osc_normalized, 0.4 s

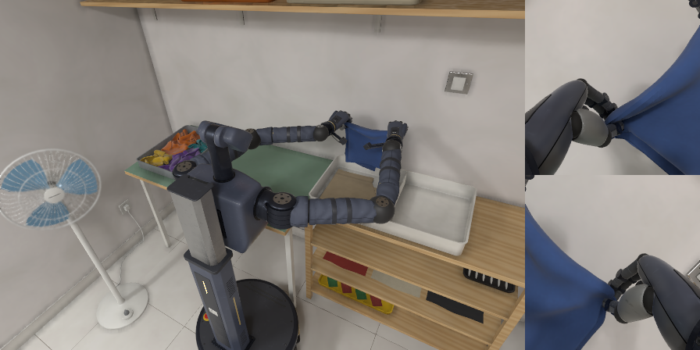R 747 -422 1074, 77 -1 -64, 63 25 74, 1, tips 15 37 124, 20 54 125, 4 53 125, -12 48 122, -27 50 110. L 746 -197 1073, 76 -2 -65, -62 27 -74, 3, tips 18 -38 124, 22 -57 126, 4 -55 126, -13 -49 122, -27 -51 109. Base. Camera -640 -687 1880, 64 48 -60, 54 -84 -9

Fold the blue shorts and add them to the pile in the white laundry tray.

[-0.062, 0.008, -0.205, 0.003, 0.036, -0.004, 1.00, 0.000, 0.000, 0.000, 0.000, 0.000, 0.000, 0.000, 0.000, 0.000, 0.000, 0.000, 0.000, 0.000, 0.000, 0.000, -0.057, 0.013, -0.203, 0.014, 0.030, -0.015, 1.00, 0.000, 0.000, 0.000, 0.000, 0.000, 0.000, 0.000, 0.000, 0.000, 0.000, 0.000, 0.000, 0.000, 0.000, 0.000, 0.000, 0.000, 0.000]
